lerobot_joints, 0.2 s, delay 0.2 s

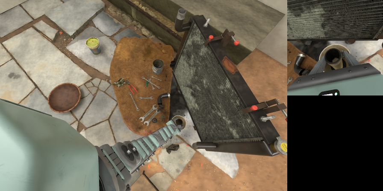R joints -32 4 3 6 11 2 -1, 555 183 208, 65 28 -71, 39 -92 0, 69. Torso joints 20. Base. Camera 229 55 1322, 6 36 -93, 99 -16 0
{"j1.pos": -32.4, "j2.pos": 4.2, "j3.pos": 3.0, "j4.pos": 6.2, "j5.pos": 11.2, "j6.pos": 2.3, "j7.pos": -1.4, "grip.pos": 62, "t1.pos": 20.1, "forward.pos": 0.0, "left.pos": 0.0, "turn_left.pos": 0.0}

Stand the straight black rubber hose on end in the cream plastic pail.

{"j1.pos": -32.6, "j2.pos": 4.3, "j3.pos": 3.0, "j4.pos": 6.1, "j5.pos": 11.1, "j6.pos": 2.3, "j7.pos": -1.2, "grip.pos": 72, "t1.pos": 20.0, "forward.pos": 0.0, "left.pos": 0.0, "turn_left.pos": 0.0}
